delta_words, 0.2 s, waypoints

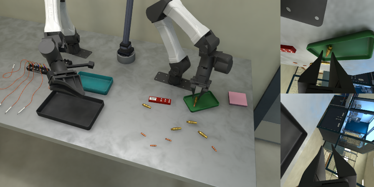R -225 622 584, 45 38 -81, 50 -86 -12, 22. L 249 735 673, -21 86 -46, 93 3 -36, 22. Camera 763, 0 73 69, 100 0 0

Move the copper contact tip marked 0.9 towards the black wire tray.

R up 1 tipaway 0 open 1 L right 5 up 21 near 11 tipnear 1 cw 1 tipright 1 close 1
